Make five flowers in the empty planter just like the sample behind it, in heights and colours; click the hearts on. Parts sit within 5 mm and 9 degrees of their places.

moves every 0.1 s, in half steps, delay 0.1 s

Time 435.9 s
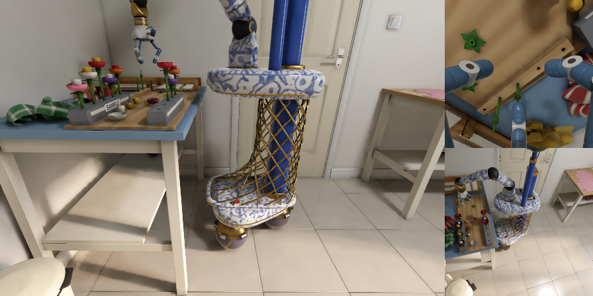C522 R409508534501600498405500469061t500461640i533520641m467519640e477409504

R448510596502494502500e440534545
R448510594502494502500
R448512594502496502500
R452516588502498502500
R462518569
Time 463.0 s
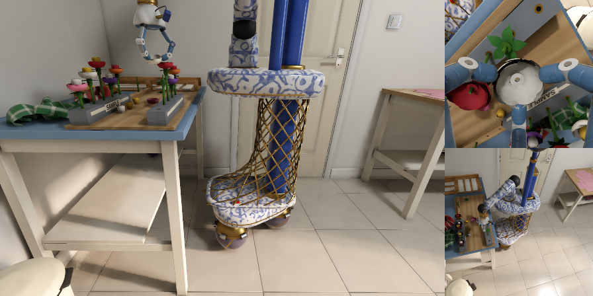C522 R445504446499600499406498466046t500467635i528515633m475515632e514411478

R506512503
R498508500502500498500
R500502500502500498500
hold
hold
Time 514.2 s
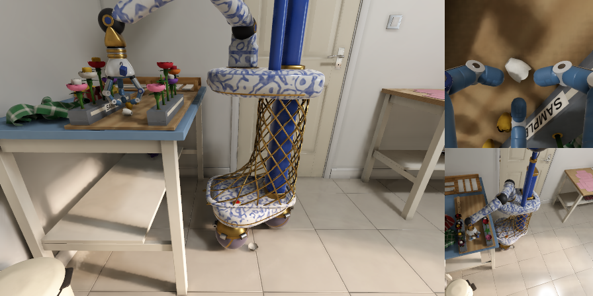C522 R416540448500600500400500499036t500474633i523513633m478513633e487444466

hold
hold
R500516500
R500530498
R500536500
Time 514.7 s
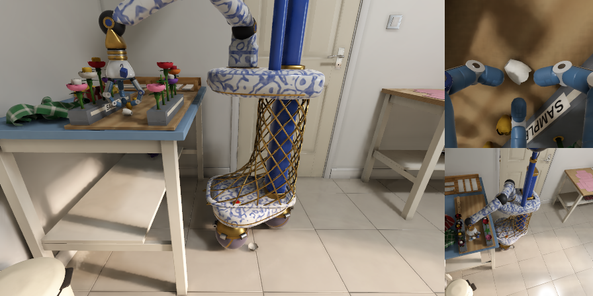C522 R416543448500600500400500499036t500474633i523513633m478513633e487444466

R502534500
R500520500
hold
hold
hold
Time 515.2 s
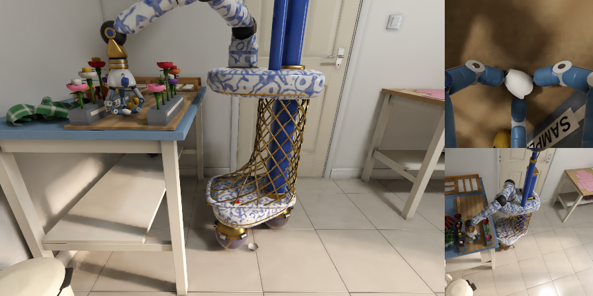C522 R416548447500600500400500499036t500474633i523513633m478513633e486448465

hold
hold
Rt500507500i495497500m505497500
hold
hold
Rt500503500i495497500m505497500
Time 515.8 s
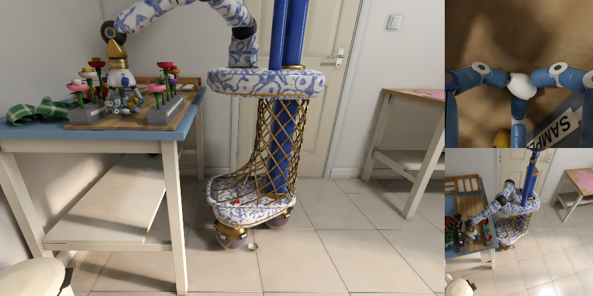C522 R416548447500600500400500499028t500479633i520511633m481511633e486448465

Rt500499499i498499499m502499499
Rt500501498i496498497m504498497
Rt500503497i493496495m507496495
Ri494497496
R502488500m506497496
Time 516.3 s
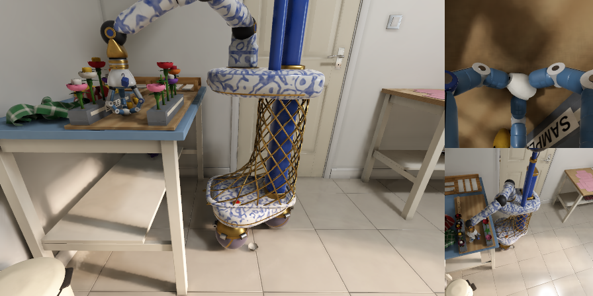C522 R416548447500600500400500499025t500480632i518510633m483510633e486448465

R500470500
R502462522500504500500
R507468561500512500500
R511478583500522500500e511460511
R510490587500532500500e507470509
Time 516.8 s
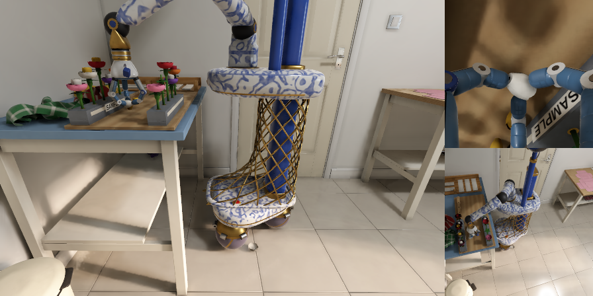C522 R417541456500600500400500505024t500480632i518510633m483510632e487441467

R509498583502536500500e501478510
R507500585502538500500e497482512
R509502585502538498500e493484513
R511502585502538498500e491486513
R509502583500536500500e489488513
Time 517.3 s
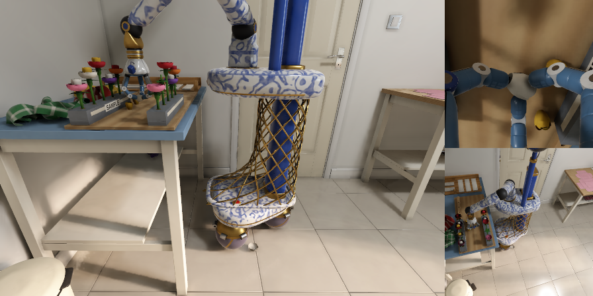C522 R419541479500600500408500539024t500480632i518510633m483510632e488434470

R509500581500536500500
R509500581502538498500
R509502583502538498500
R509502583500536500500e478496518
R509500583500536500500e479498516
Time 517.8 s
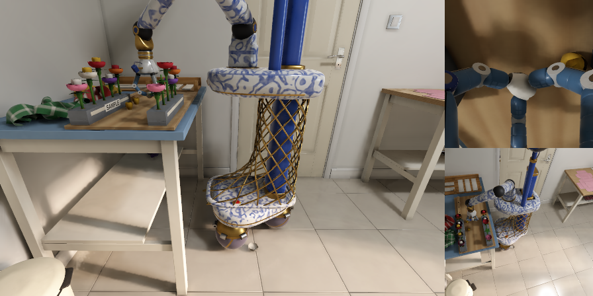C522 R422541499500600500425500566024t500480632i518510633m483510632e483431475

R509502587502536500500
R510506591502534500500
R511510583500524500500
R508516565500512500500
R504520543e475516512
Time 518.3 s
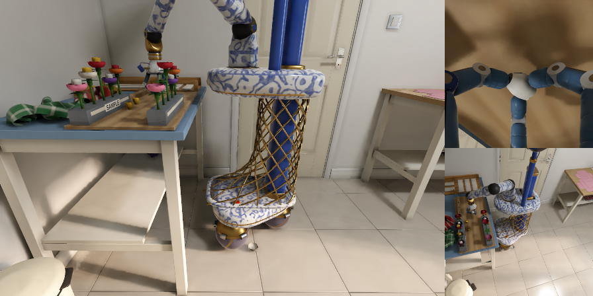C522 R425543524500600499449500586024t500480632i518510633m483510632e475430482

R502522518i493496496m505496497e486520499
R502518504502500500500e492514499
R500512500
R500506498
R500504498
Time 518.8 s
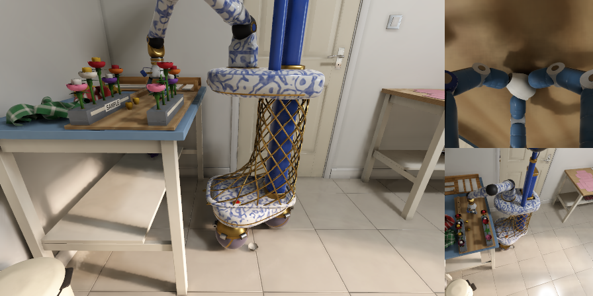C522 R425548528500600500450500586024t500479633i518510633m482509632e471433484

hold
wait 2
Rt500502499i497498498m503499499
Rt500500499i500499500m501500500
Rt500499500i501500500m499501500
Rt500498500i502501500m498501500
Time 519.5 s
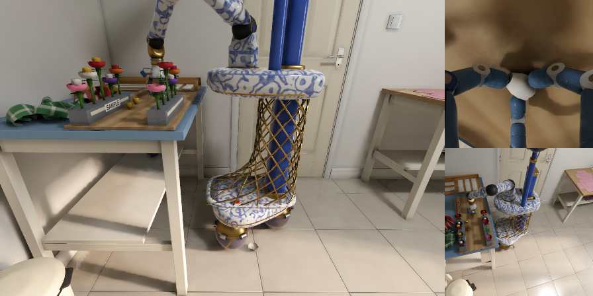C522 R425548528500600500450500586025t500479633i518509633m482509633e470433484

Rt500497500i502502500m498501500
Rt500497500i503502500m497501500
Rt500497500i503503500m496502500
Rm497502500
Rm498502500
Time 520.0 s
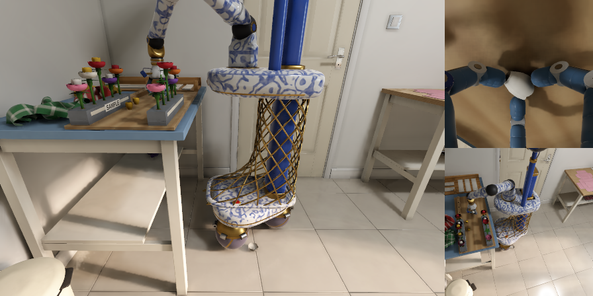C522 R425548527500600500450500586031t500476632i521511633m480510633e470433484

hold
R500494502m500501500
R500488502
R500478500
R500470498
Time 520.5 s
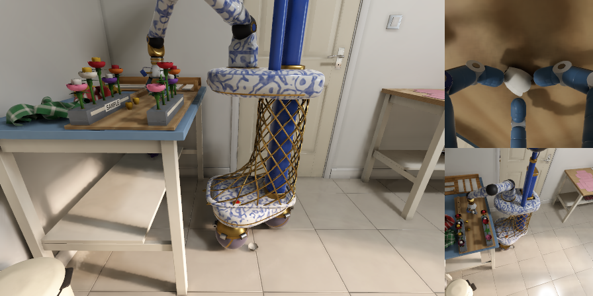C522 R425547528500600500450500586036t500474632i523513633m477513633e471433484

R500464500
R500464500
R500472500
R500486500
hold
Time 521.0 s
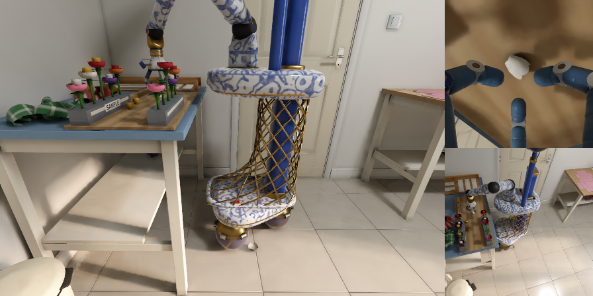C522 R425539528499600500450500586036t500474633i523513633m477513633e475427485

hold
R498494504491502493500
R495490506479506488500e467500535
R495494510473508486500e456504544
R495498510471508485500
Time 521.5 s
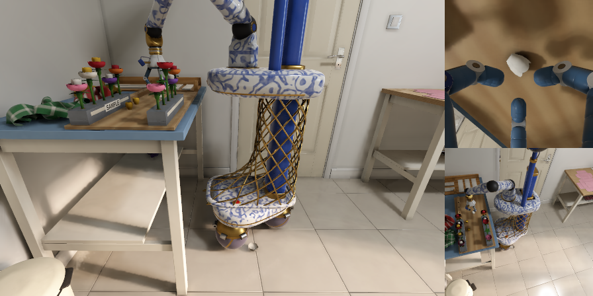C522 R425537528504600493452508587036t500474633i523513633m477513633e472427488

R495502508471508485500
R495504508469508485500
R497504508469508485500
R497506508469508487500
R497508508469508487500
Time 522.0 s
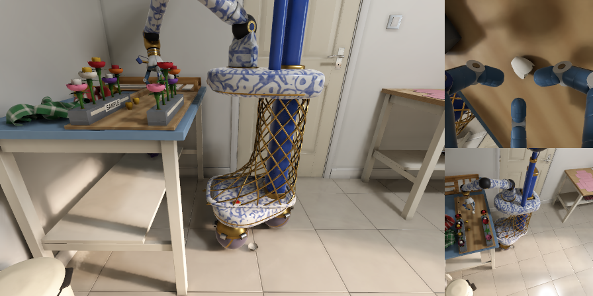C522 R424537529516593466461538584036t500474633i523513633m477513633e459430503

R497510508469508487500
R497518508477506492500
R497522508488504495500e480530524
R500514504496502498500e489522509
R500506502
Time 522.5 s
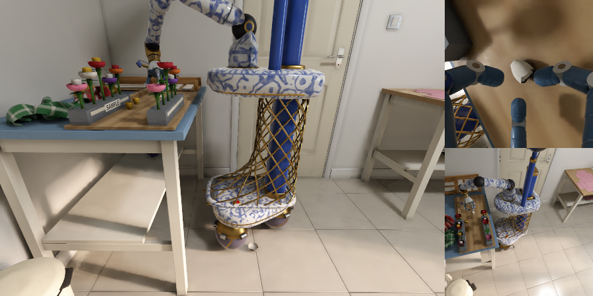C522 R424540530521582446470558576036t500474633i523513633m477513633e450438516

hold
hold
R503514494
R505528486
R508534483
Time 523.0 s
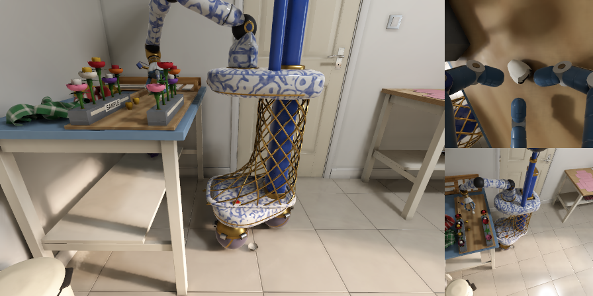C522 R424543530522581445471559575036t500474633i523513633m477513633e449440516

R508530483
R505518488
hold
hold
hold
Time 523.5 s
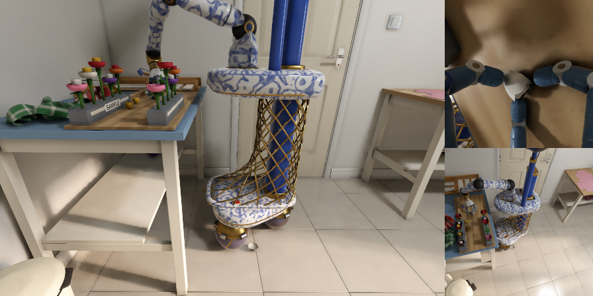C522 R425549527521581445471559575036t500474633i523513633m477513633e449442515

hold
hold
R502500500
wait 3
Rt500505500i496498500m505498500
hold
Ri495498500m505498500
Rt500503500i496498500m504497500
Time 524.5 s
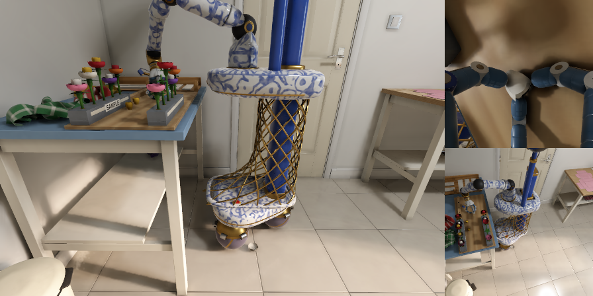C522 R425549527521581445471559576029t500478633i520512633m480511633e449442515

Rt500498500i496497500m504497500
Ri496497500m504497500
Rt500500499i499500499m501499499
Rt500503499i497499498m503499498
Rt500506498i494498496m506498496
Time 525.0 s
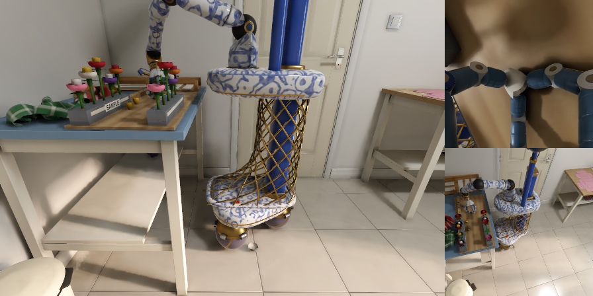C522 R425549527521581445471559576024t500477632i516509633m484508633e449442515

Ri494497496m506497496
R500492500502500500500t500506497i494496496m507496496
R500480500506500503500
R500476498510500505500
R500484498515500507500e519480466
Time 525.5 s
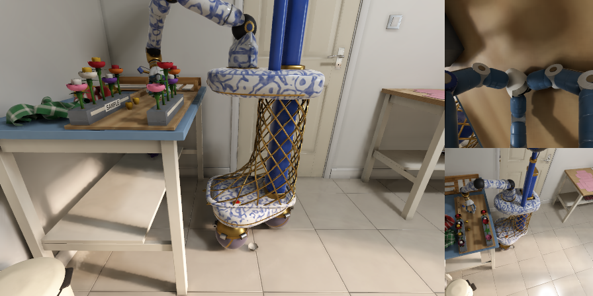C522 R425547527521582447470557577021t500479632i516509632m485508632e450440514

R500492498519500508500
R502496498521498508500
R502494498523498508500
R500492496529500511500
R500494496535500513500
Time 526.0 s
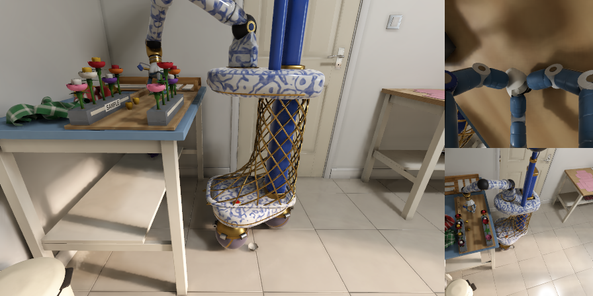C522 R425544527514593465466538586021t500479632i516509632m485508632e456434504

R502494498537500513500
R502494498537500513500e554494430
R500494498535500513500
R500494498535500515500m507498497
R500496498537500515500
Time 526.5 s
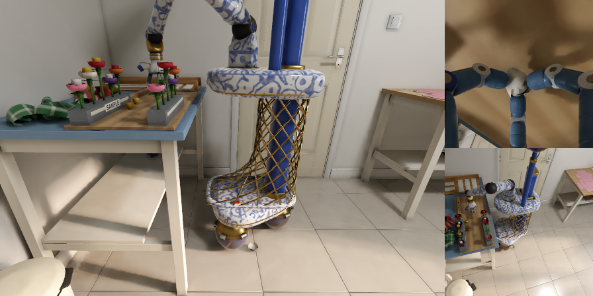C522 R425543527501600497464504593021t500480632i516509632m485508632e470431487

R500496498537500513500e560530429
R500496498537500513500
R500498500533500513500
R500498500525500510500
R500498500521500508500
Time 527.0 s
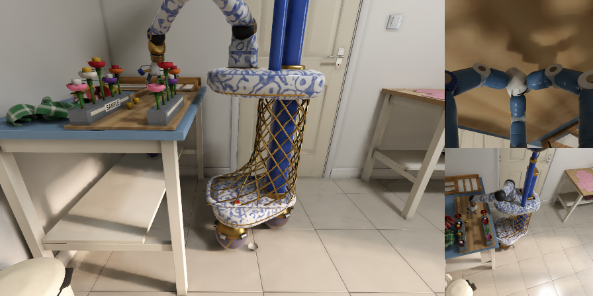C522 R425542528490596525465473590021t500480632i516509632m485508633e485438470

R500498500519500508500
R500504502516500505500
R497512510514500505500
R495518510510500503500i493497497m507499496
R497520506
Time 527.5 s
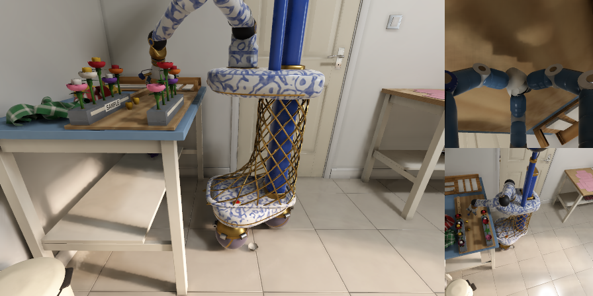C522 R424543529484590541467456584021t500480632i516509632m485508633e492446463

R500518502
R500514500
R500508500
hold
hold
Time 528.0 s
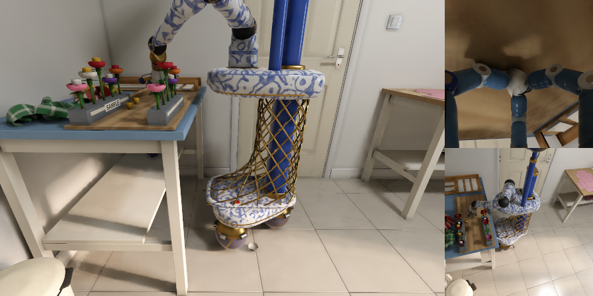C522 R424547530484589542467455583021t500480632i516510633m485509633e490450462

Rt500502499i494497497m506498497
Rt500501500i498499499m502499499
Rt500499500i501500500m499500500
Ri501501500m499501500
Rt500498500i502501500m498501500
Rt500497500i502502500m498502500
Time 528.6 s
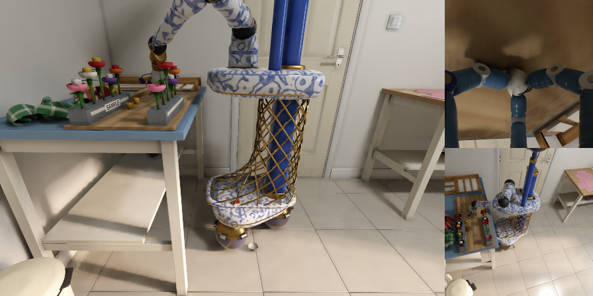C522 R424547530484589542467455583023t500479632i517510633m484509633e490449462

Rt500495500i505503500m494503500
Rt500497500m495503500
R500500500
Rt500500501i501500500
R502496498e504506496
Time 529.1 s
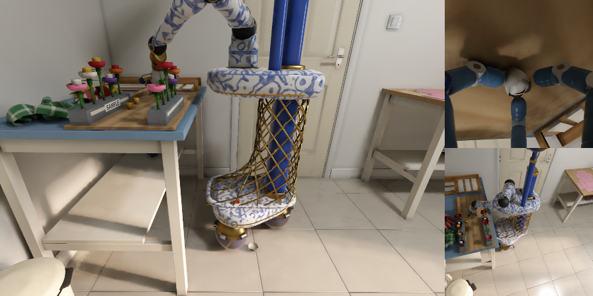C522 R424547530484589542467455583034t500475632i522513633m479512633e490450462

R505478492
R507456485
R508448481
R508452483
R503472490500500500500
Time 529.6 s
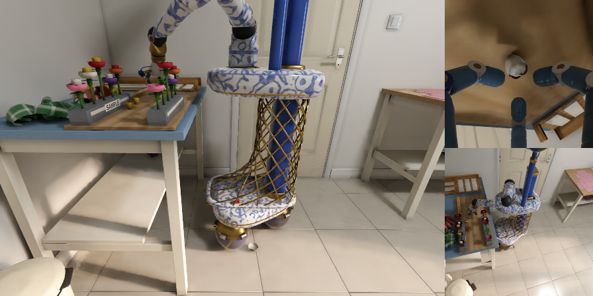C522 R425538527484589542467455583034t500475633i522513633m478512633e496446461

R500490498
R500500500
hold
R500498500t500501500i499500500m501500500
R498494504490496497500t500504499i495497498m504498498
R497490506481492492500t500502500i498499500m502499500
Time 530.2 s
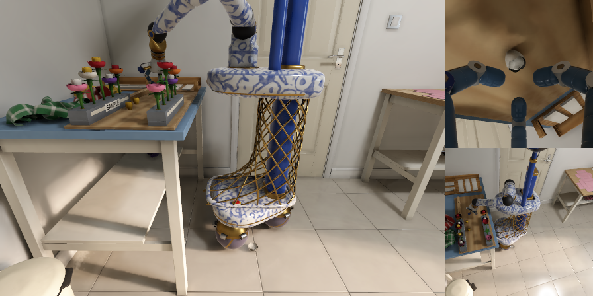C522 R425535526484589542467455583034t500475633i522513633m478512633e498444461

R495492510475492488500t500504498i495497497m505497497e456446544
R495496510473490488500t500499500i501500500m499500500
R495500510471490487500
R497504508471490485500
R495506508471490485500i501501501m499501501
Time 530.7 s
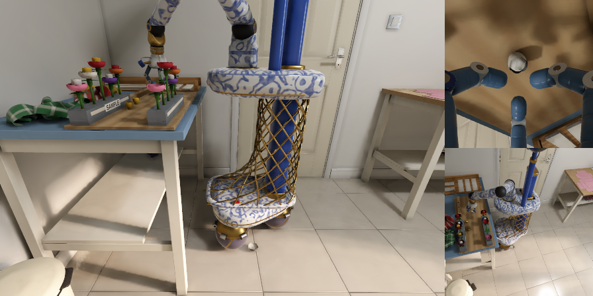C522 R425535527491598517456481588028t500477632i519511632m481511632e486430473

R495508508473490486500
R495514508481492490500
R495520508490496495500
R498514504496500498500
hold
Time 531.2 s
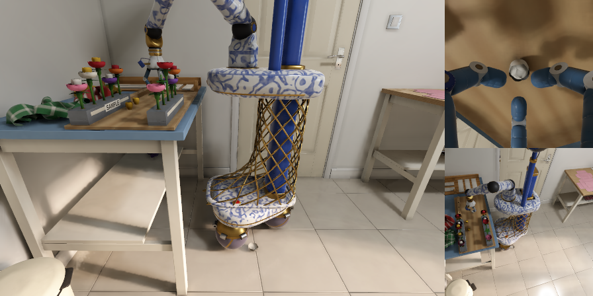C522 R424539529500600500449500586030t500477632i520511633m480512632e474427485

hold
hold
R502520504
R501538506
R500536504e482524496
R500526500
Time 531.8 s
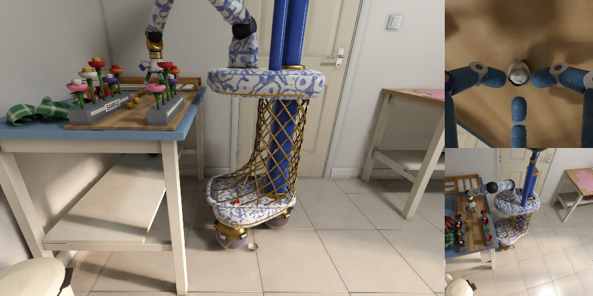C522 R424543529500600500450500586030t500477632i520511633m480512632e471430486

R500516500
R500510500
hold
hold
hold
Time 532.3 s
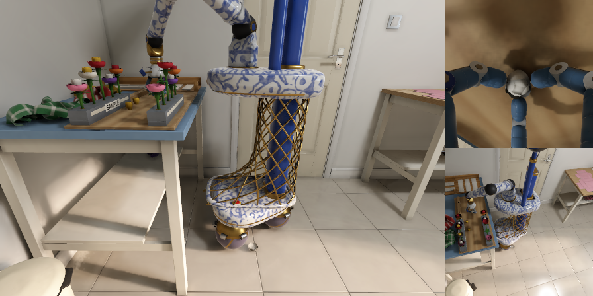C522 R424547529500600500450500586030t500477632i520511633m480512632e469433486

Rt500505500i496498500m504498500
hold
Rt500505500i496497500m504498500
Rt500499500i500499500m504497500
Rt500499500i499499499m501499500
Rt500502498i495498497m503498498
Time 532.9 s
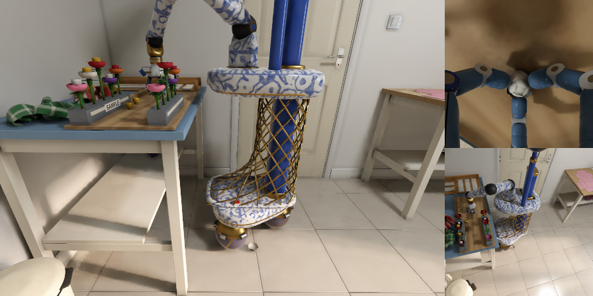C522 R424547529500600500450500586023t500481633i517510633m483510633e469433486

Rt500504498i494497497m503498497
Rt500504498m504498497
R500490500
R502470496
R505444484500496500500
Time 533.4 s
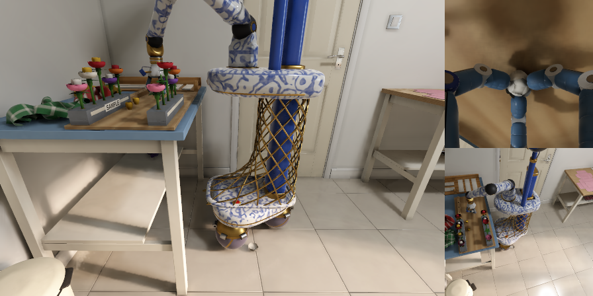C522 R424546529500600500450500586021t500481632i516509632m484509632e470432486

R509422467500492500500t500504498i495497497m504497498e556454485
R512412453500486500500i494497497m505497497e568452482
R515410441500478498500t500505497i494496496e574450484
R516418431500472498500i493496496m507496496e573456488
R519426421500470498500e575462488
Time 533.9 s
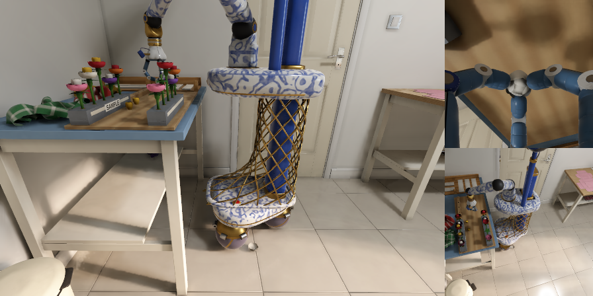C522 R426528521499600500443500582020t500481632i516509632m484509632e485420483

R522438414500470498500t500505497e573470488
R524448406500468500500i492496495e569478488
R525458400500468500500
R525462398500470498500
R527462398500470498500
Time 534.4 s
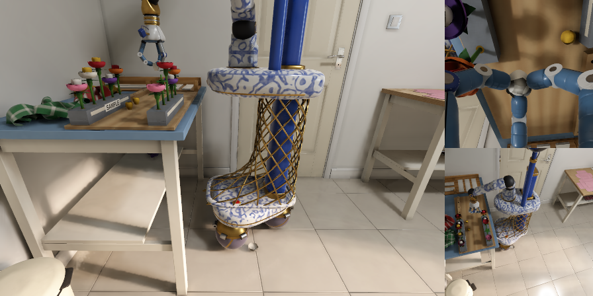C522 R432511498499600500422499562020t500481632i516509632m485509632e504412480

R527462398500470500500
R527464400500470500500e537500491
R525464400498470498500e529504490
R525464398498468498500e523506492
R525466400498470500500m506495496e519508492
